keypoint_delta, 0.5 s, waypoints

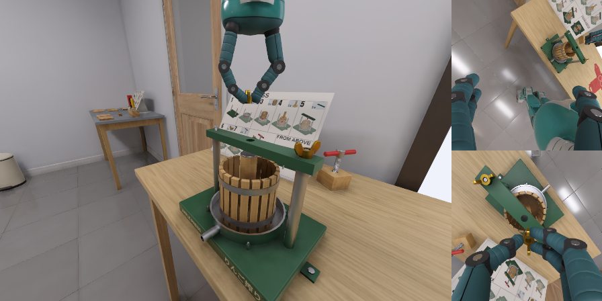R 39 9 289, 1 100 1, -100 1 -2, 6, tips 0 -12 145, 12 11 145, -12 11 146. L -401 -206 80, 33 88 35, 94 -33 -4, 126, tips 0 75 145, 12 -74 147, -12 -74 147. Base. Head 4 21. Camera 278, 0 36 93, 100 0 0

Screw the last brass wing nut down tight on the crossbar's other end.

R500499498494501502506501502t500510496i500491497m500492497 L501500499499501501499500500 B546545499
